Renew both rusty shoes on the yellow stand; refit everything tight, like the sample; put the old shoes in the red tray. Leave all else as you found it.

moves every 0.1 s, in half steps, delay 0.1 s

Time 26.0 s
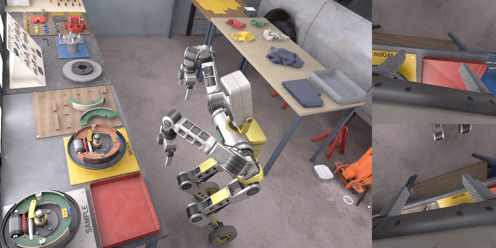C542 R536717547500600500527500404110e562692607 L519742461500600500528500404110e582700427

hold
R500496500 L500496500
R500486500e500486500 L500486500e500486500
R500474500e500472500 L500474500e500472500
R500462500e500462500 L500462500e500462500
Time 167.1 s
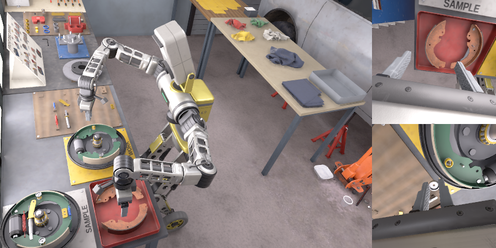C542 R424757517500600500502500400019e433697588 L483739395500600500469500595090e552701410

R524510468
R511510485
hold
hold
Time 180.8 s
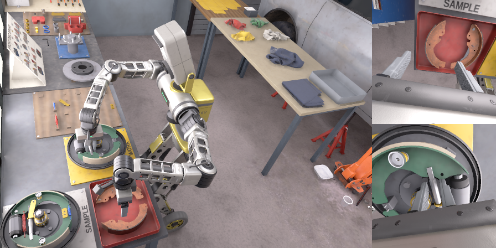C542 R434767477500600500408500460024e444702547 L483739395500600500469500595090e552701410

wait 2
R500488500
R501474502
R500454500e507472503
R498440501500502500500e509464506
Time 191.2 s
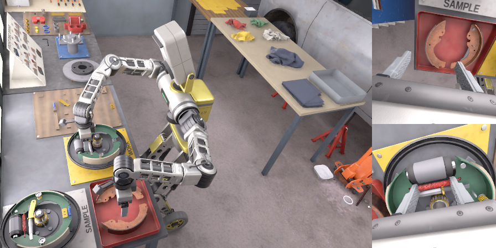C542 R427766482500600500461500592072e443696551 L483739395500600500469500595090e552701410

hold
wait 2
R500490500
R500478500
R500454500
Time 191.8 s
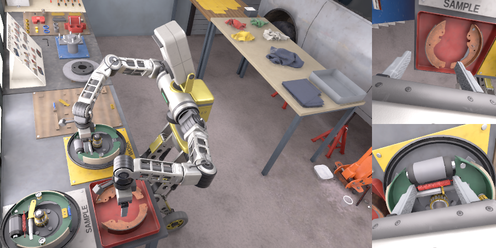C542 R427765482501600500461500592075e443696551 L483739395500600500469500595090e552701410

R498438504
R484440522500500503500
R467454540500500503470e494468536
R449482563
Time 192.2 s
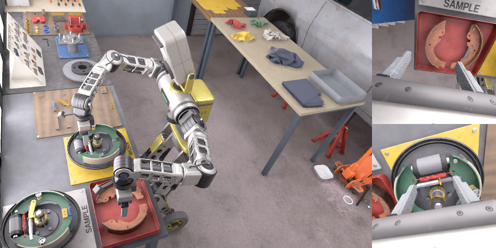C542 R425754484500600500461500592075e443691553 L483739395500600500469500595090e552701410

R439508576
R433524582498500501500
R433526582
R435526581500500503500
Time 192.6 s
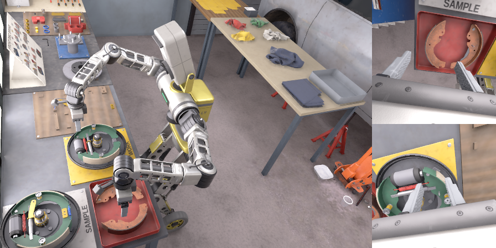C542 R413753499499600499461500592045e439689567 L483739395500600500469500595090e552701410

R435530581
R437532580
R435532581500500503500
R435532581
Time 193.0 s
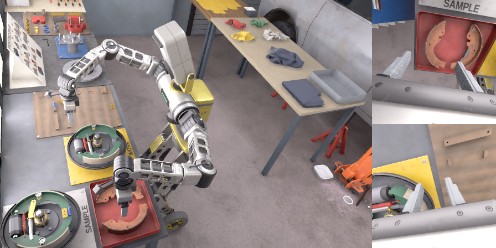C542 R399760517498600499461500592045e435693580 L483739395500600500469500595090e552701410

R437534580500500503500e494518539
R435534578
R435532578500500503500
R435532581
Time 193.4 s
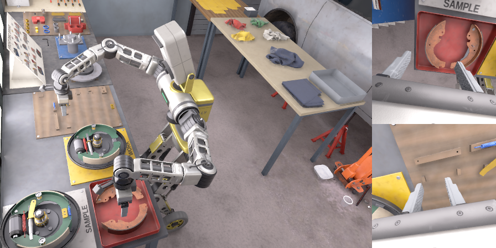C542 R385767535496600498460500592045e433698589 L483739395500600500469500595090e552701410

R437534580500500503500
R439532576
R441530572500500503500
R453524558
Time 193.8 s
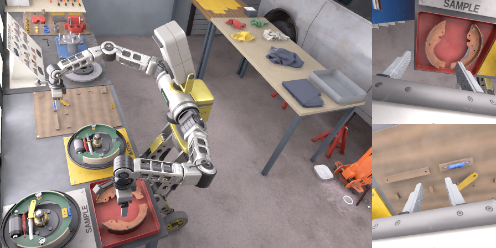C542 R371774552495600498460500592045e432705594 L483739395500600500469500595090e552701410

R467516540500500503500
R484508519
R495502506
hold
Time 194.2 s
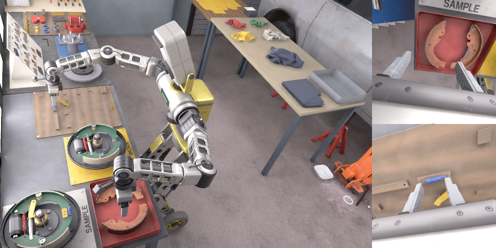C542 R364778561493600497460500592045e432710593 L483739395500600500469500595090e552701410

hold
hold
R499508498
R500518497
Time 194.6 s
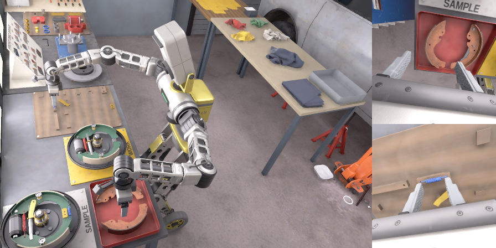C542 R364778561493600497460500592045e432710593 L483739395500600500469500595090e552701410

R500526497
R499528498
R497520500
hold
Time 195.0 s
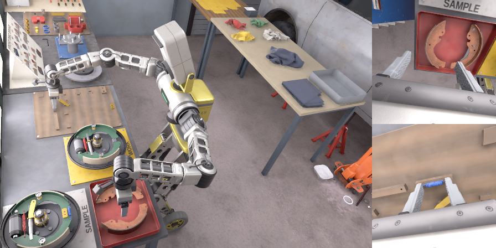C542 R363783561493600497460500592045e431713592 L483739395500600500469500595090e552701410

hold
hold
R500500500498502501460
R500500500498500501460
R500500500500500500460
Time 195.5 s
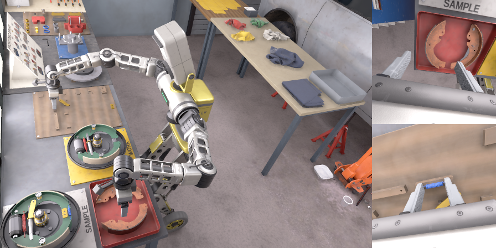C542 R363784561493600497461500592033e431713592 L483739395500600500469500595090e552701410

R500500500500500500490
R500500500500500500490
R500500500500500500490
hold
hold
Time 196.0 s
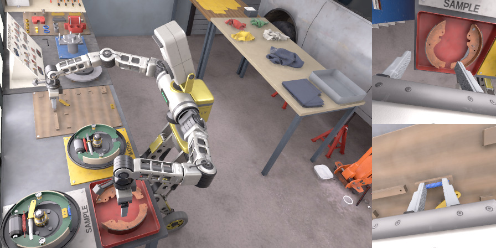C542 R363783561493600497461500592033e431713592 L483739395500600500469500595090e552701410

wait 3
R500492500
R501486502
R501482502
R503480500
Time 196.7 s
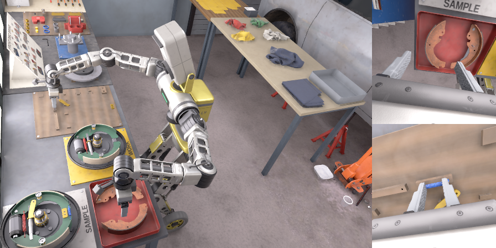C542 R363782561493600497461500592033e431713593 L483739395500600500469500595090e552701410

R513466491
R528454480502500499500
R552452466
R576462451500500497500e514446530
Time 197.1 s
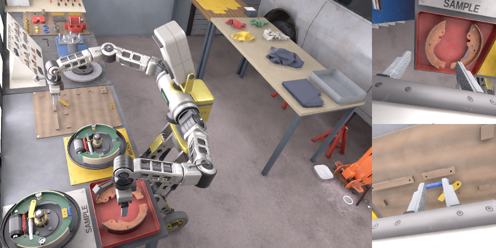C542 R368774558493600497461500592033e432707596 L483739395500600500469500595090e552701410

R586468446
R588470444500500497500
R586470446
R588470444500500497500
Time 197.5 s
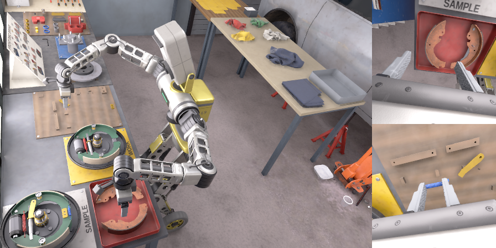C542 R386767546494600498461500592033e435697601 L483739395500600500469500595090e552701410

R587470443499500496500
R587470443
R588470444502500496500
R588470444
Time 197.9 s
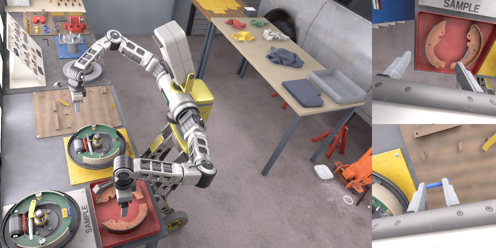C542 R405760534495600498461500592033e437690600 L483739395500600500469500595090e552701410

R587472443500498497500e510466466
R587476443
R588484444500500497500
R590490443
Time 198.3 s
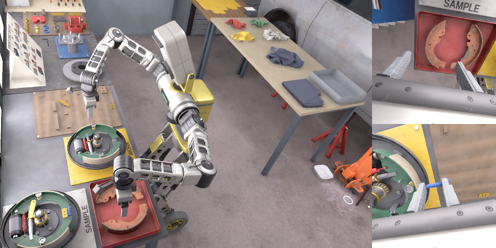C542 R424754522497600499460500592033e439683592 L483739395500600500469500595090e552701410

R589496442500500497500
R590498440500500497500
R591500442500500497500
R590502443500500497500
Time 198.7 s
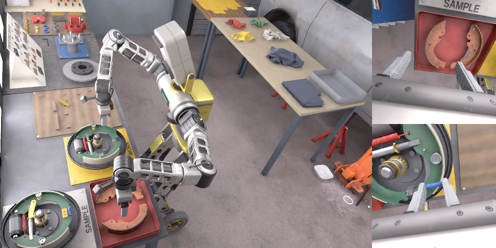C542 R444754509498600500460500592033e441679580 L483739395500600500469500595090e552701410

R585510447e522490430
R576518451500500497500e522494435
R547530469
R518538487
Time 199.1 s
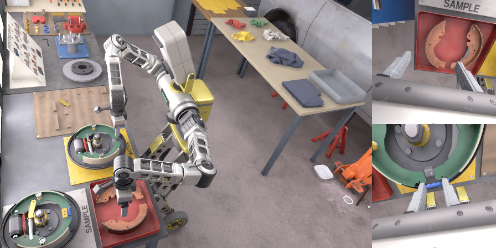C542 R461756498500600500460499592033e445677565 L483739395500600500469500595090e552701410

R502526499
hold
R500500500
hold
hold
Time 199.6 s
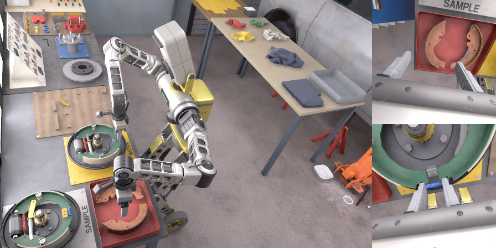C542 R462761497500600500461500592033e445679562 L483739395500600500469500595090e552701410

R500504500
R500506500
R500508500
R500510500
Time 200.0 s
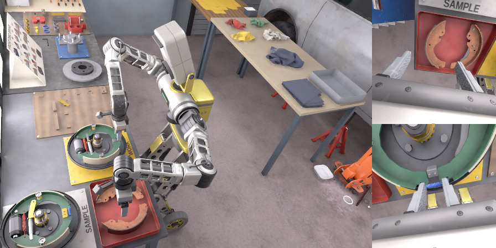C542 R462762497500600500461500592033e445680562 L483739395500600500469500595090e552701410

R500512500
R500510500
R500510500
R500510500
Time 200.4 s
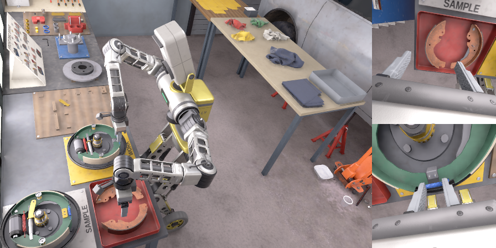C542 R462764497500600500460500592033e445681561 L483739395500600500469500595090e552701410

hold
R500502500
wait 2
R500506500
R500514500
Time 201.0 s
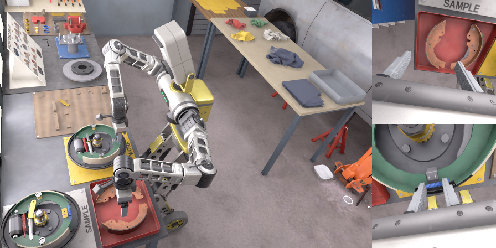C542 R462765497500600500460500592033e445681561 L483739395500600500469500595090e552701410

R500518500
R500526500
R500532500
R500534500
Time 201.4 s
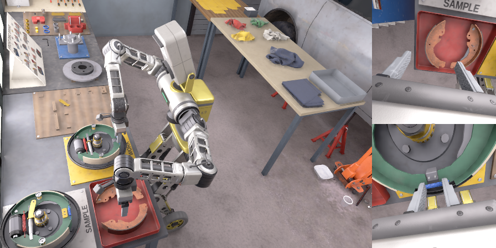C542 R462766497500600500461500592033e444682561 L484739395500600500469500595090e552701410

hold
R500534500
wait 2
R500526500
R500516500
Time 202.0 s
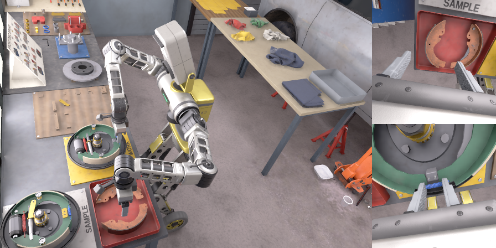C542 R462766497499600500461500592033e444682560 L484739395500600500469500595090e552701410

R500508500
R500502500
R500500500
R500500500500498500512
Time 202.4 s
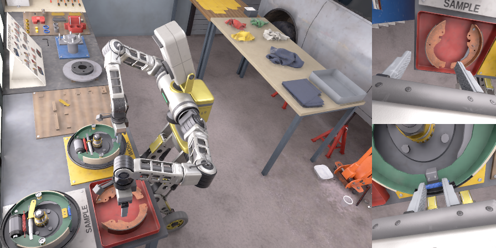C542 R462766497500600500461500592033e444682561 L483739395500600500469500595090e552701410

hold
R500502500500500500500
hold
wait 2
R500492500
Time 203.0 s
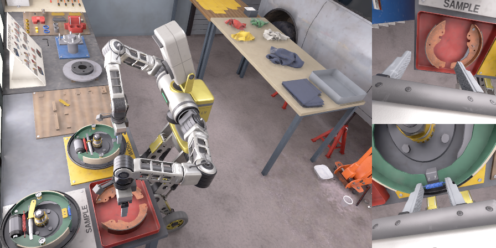C542 R462766497500600500460500592045e444682561 L483739395500600500469500595090e552701410

R500480503
R497462512
R492450530500500500504
R483462562
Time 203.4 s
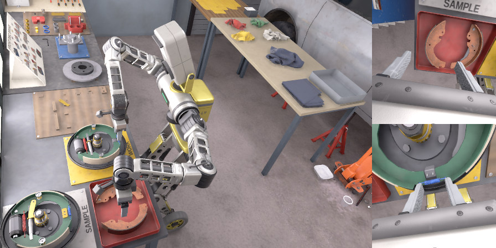C542 R462760499500600500460500592046e445680563 L483739395500600500469500595090e552701410

R475484589
R472500601
R471508604
R473518603e499506602
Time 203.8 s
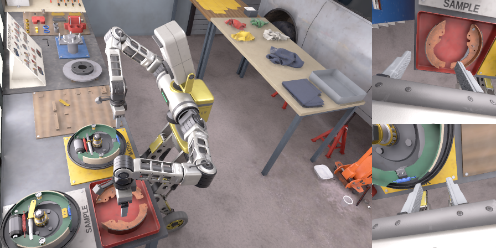C542 R456757518500600499460500592049e442676582 L483739395500600500469500595090e552701410

R472526601
R472532599
R472536599
R474538597
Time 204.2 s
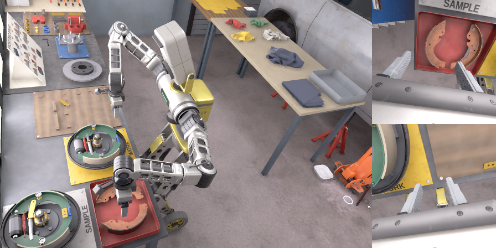C542 R450763540500600499460501592049e443680605 L483739395500600500469500595090e552701410

R474538597e521572608
R473536596e530598614
R471536597e546598605
R473538596e561582596
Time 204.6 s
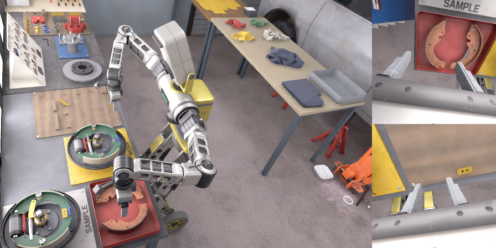C542 R445771561500600499460501592049e448695629 L483739395500600500469500595090e552701410

R477538588
R484538563
R490534537
R494522516
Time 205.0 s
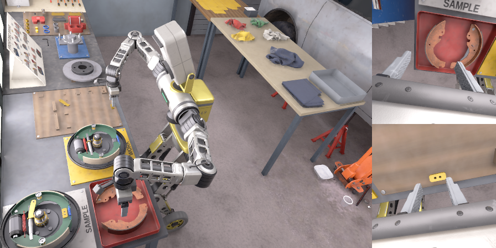C542 R440779578500600499460500592049e460709645 L483739395500600500469500595090e552701410

hold
hold
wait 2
R500508500
R500516500
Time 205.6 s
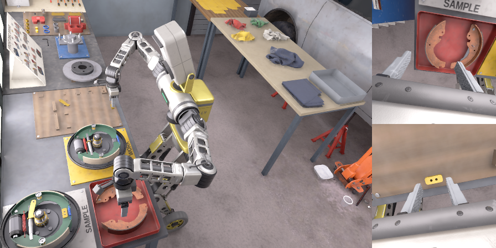C542 R440781579500600500460500592049e462711646 L483739395500600500469500595090e552701410

R500520500
R500522500
R500522500500502500500
R500520500
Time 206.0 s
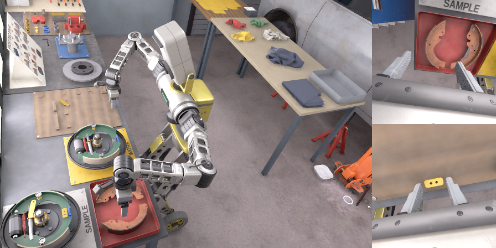C542 R440785579500600500460500592049e461711646 L483739395500600500469500595090e552701410

Re498510501
hold
hold
hold
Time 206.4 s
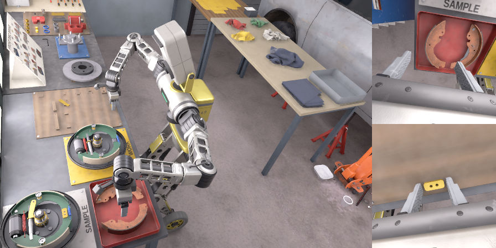C542 R440787579500600500461500592049e460713645 L483739395500600500469500595090e552700410

R500500500500500500460
R500500500500500500460
R500500500500500500460
R500500500500500500490
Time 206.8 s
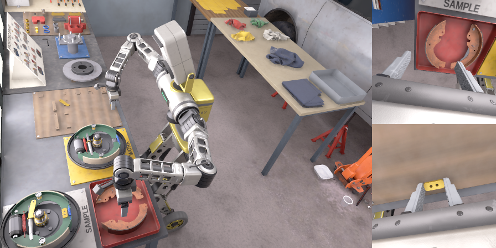C542 R440787579500600500461500592039e460713645 L483739395500600500469500595090e552700410

R500500500500500500490
R500500500500500500490
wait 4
R500494500
R500482497
R502458489
R506440474
R513440442
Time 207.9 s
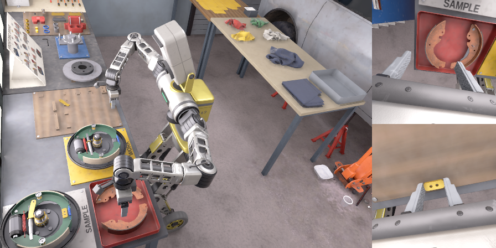C542 R440783578500600500461500592039e460712645 L483739395500600500469500595090e552700410

R520450414e434452432
R522458400
R523462398
R523462398
